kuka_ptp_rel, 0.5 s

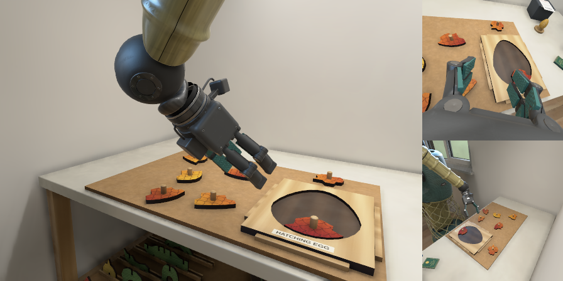R joints 133 17 36 126 62 67 138, 710 -128 109, 65 -35 -67, -47 -88 0, 77. Torso joints 574. Camera 287 -280 256, 86 45 -23, 47 -88 3

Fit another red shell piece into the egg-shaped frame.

PTP_REL {A1 -1.27, A2 -4.69, A3 4.89, A4 -0.52, A5 -5.97, A6 -6.27, A7 -5.35}
GRIP(78.6)
